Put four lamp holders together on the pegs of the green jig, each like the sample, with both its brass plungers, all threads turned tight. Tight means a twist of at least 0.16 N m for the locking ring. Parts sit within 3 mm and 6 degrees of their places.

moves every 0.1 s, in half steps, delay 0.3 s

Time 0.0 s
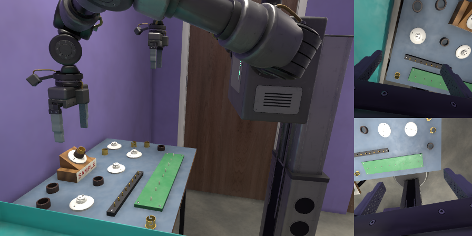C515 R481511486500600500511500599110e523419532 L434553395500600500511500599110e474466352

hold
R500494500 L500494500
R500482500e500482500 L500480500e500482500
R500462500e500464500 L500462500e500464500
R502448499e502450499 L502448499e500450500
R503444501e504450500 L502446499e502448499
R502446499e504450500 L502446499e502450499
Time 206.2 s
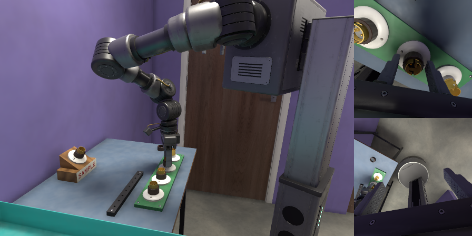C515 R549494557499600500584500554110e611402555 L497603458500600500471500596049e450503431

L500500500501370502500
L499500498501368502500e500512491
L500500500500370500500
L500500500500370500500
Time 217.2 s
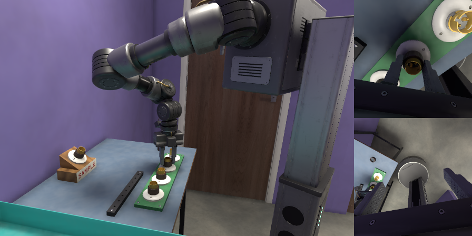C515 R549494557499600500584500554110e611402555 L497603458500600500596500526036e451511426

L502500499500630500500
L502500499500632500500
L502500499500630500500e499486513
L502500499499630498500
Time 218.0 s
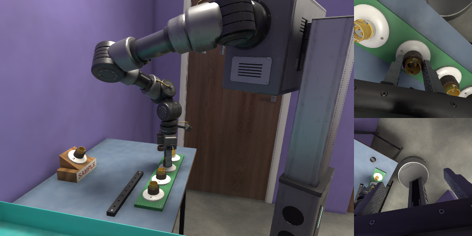C515 R549494557500600500584500554110e611402555 L497603458500600500509500400036e450505430

L502500499500630500500
L502500499500630500500
L502500499500630500500e500500500
L499500498500630500500
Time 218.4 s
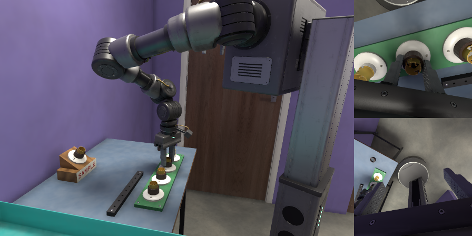C515 R549494557499600500584500554110e611402555 L497604458500600500429500429036e450502433

L499500498500632500500
L500500500500630500500e501498502
L500500500498630501500e501508497
L500500500498628501500
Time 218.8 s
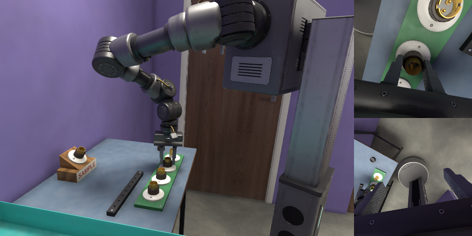C515 R549494557499600500584500554110e611402555 L497604458500600500400500510036e450502433

L500500500500630500500
L500500500500630500500
L500500500500628500500e500482515
L500500500500606500500
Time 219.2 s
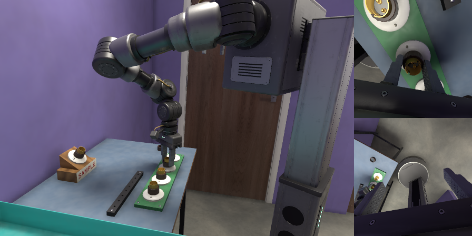C515 R549494557499600500584500554110e611402555 L497604458500600500444500583036e450502434

L500500500500578500513
L500500500500544500500
hold
L500500500500504500500
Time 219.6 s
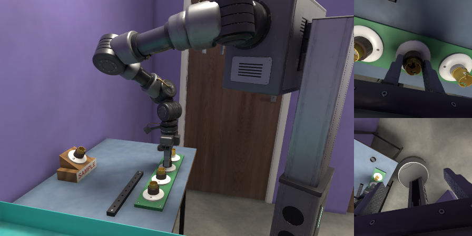C515 R549494557499600500584500554110e611402555 L497604458500600500523500597036e451499436

L500500500500496500500
L500500500500476500500
L499500498500450500500
L499500498500418500500
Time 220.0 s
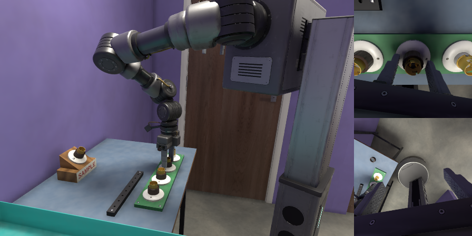C515 R549494557499600500584500554110e611402555 L497604458500600500542500591049e451499436

L500500500500394500500
L500500500500380500500e500510491
L500500500500376500500
L500500500500376500500
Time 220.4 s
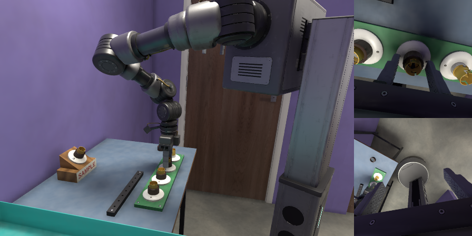C515 R549494557499600500584500554110e611402555 L497604458500600500512500599049e450500435

L500500500500378500500
L500500500500378500500
L500500500500376500500e501512493
L500500500500376500500
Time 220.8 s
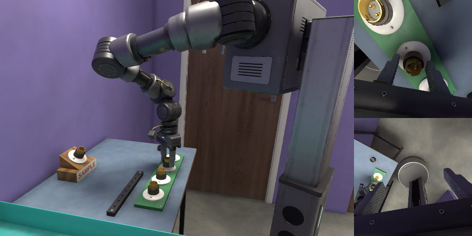C515 R549494557499600500584500554110e611402555 L497604458500600500436500576049e450503432

L500500500498376501500
L502500499498376501500
L502500499500376500500
L500500500501376502500e500510491
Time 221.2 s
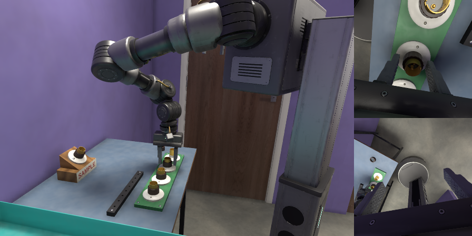C515 R549494557500600500584500554110e611402555 L497604458500600500400500504049e450505430

L500500500500378500500
L501500502500376500500
L500500500500380500500
L500500500498400501500e501506497
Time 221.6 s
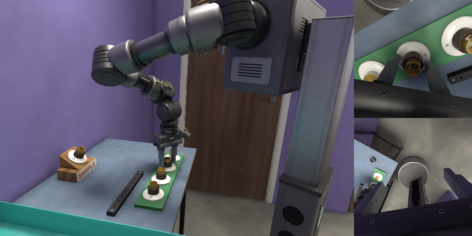C515 R549494557499600500584500554110e611402555 L497604458500600500431500428049e450508428

L499500498500426500500
L500498500500458500500
hold
hold
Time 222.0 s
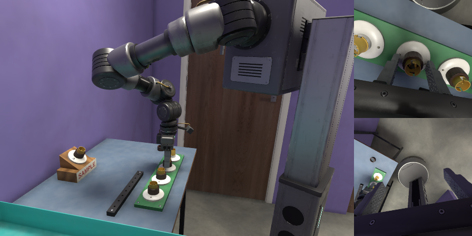C515 R549494557499600500584500554110e611402555 L497604458500600500502500400049e451510426

hold
L500500500500500500460
L500500500500500500460
L500500500500500500460
L500500500500500500460
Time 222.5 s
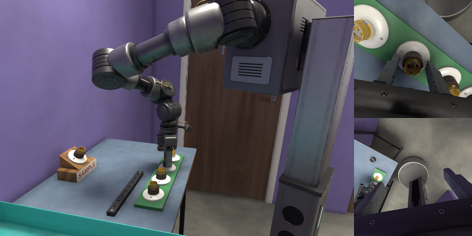C515 R549494557499600500584500554110e611402555 L497604458500600500520500402049e451511426

L500500500500500500490
L500500500500500500490
L500500500500510500490
L500500500500528500500
